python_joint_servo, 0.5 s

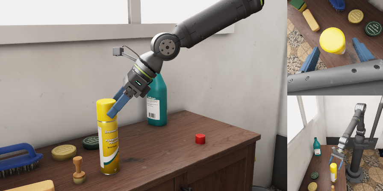R joints -60 38 79 0 21 0, 389 629 993, 34 58 -74, 86 -51 0, 85. Camera -248 969 1205, 79 -56 -24, -58 -82 -3
arm.servo_j([-1.041, 0.671, 1.372, -0.007, 0.365, 0.008])
arm.gripper.move(0.085)

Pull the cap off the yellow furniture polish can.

arm.servo_j([-1.041, 0.728, 1.329, -0.007, 0.348, 0.008])
arm.gripper.move(0.053)
